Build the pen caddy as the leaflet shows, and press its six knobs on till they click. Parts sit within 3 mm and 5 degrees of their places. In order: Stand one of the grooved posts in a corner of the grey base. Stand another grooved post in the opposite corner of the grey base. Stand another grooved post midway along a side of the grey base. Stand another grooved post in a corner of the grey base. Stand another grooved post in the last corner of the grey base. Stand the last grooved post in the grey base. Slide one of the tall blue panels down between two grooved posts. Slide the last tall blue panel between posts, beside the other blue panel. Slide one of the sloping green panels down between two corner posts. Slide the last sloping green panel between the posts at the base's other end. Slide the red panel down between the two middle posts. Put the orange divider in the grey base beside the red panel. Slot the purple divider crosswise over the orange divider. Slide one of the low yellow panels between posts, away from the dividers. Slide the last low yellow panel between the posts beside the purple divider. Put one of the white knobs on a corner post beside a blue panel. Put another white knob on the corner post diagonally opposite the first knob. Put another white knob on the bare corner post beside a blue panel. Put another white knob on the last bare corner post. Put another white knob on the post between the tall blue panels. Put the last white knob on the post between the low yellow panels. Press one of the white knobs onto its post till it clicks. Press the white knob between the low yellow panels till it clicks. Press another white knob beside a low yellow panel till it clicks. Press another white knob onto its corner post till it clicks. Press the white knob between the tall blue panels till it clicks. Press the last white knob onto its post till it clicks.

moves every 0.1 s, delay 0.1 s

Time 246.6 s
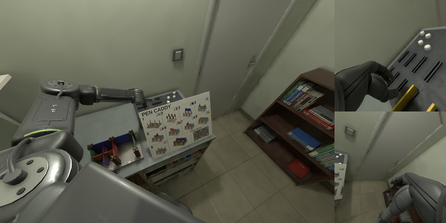C549 R609529314500600500539500592081t513490603i518589604m503590605r489590602l476588586e609502218 L463643387504600503523502403019t513477604i520445605m505445605r491466555l482467550e415563320 E523549

L506523495e515510506
L501517498
L500509498
hold
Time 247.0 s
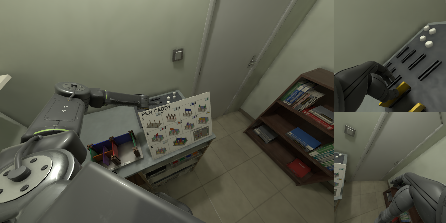C549 R609529313500600500539500592081t513490603i518589604m503590605r489590602l476588586e609502218 L466650385505600503533502406019t513477604i520445605m505445605r491466555l482467550e420567322 E523549

hold
hold
L499503499
L499508499499500500500
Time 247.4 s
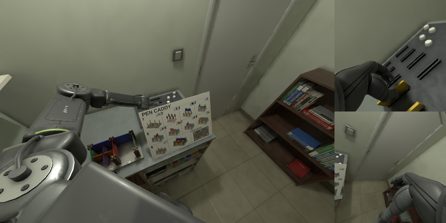C549 R609529313500600500539500592081t513490603i518589604m503590605r489590602l476588586e609502218 L466651385505600503533502406019t513477604i520445605m505445605r491466555l482467550e421567322 E523549

L499514499
L500516499
L499515499
L500511499
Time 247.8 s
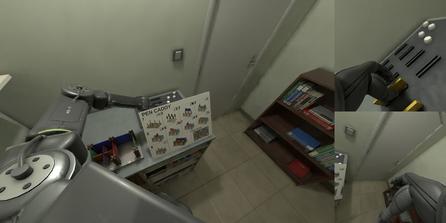C549 R609529313500600500539500592081t513490603i518589604m503590605r489590602l476588586e609502218 L466656385505600502533501406019t513477604i520445605m505445605r491466555l482467550e422569323 E523549

L500506499
hold
hold
hold
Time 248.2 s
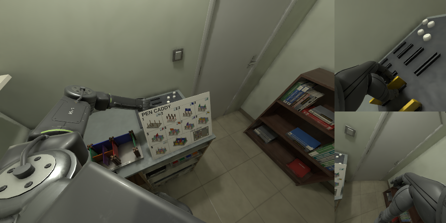C549 R609529313500600500539500592081t513490603i518589604m503590605r489590602l476588586e609502218 L466658385505600502533501406019t513477604i520445605m505445605r491466555l482467550e423571323 E523549

hold
hold
L499499499
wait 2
L499500499t500495500i500505500m500505500
hold
Li500505500m500505500
Lt500496500i500505500m500505500
Lt499496500i500505500m500505500
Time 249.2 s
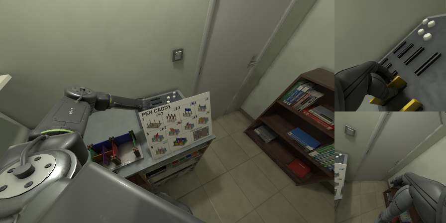C549 R609529313500600500539500592081t513490603i518589604m503590605r489590602l476588586e609502218 L466658385505600502533501406010t513472604i520449605m505449605r491466555l482467550e423571323 E523549

Lt499496500i500505500m500505500
Lt500496500i500506500m500505500
Lt500495500m500505500
Lt501496499i499502499m500502499
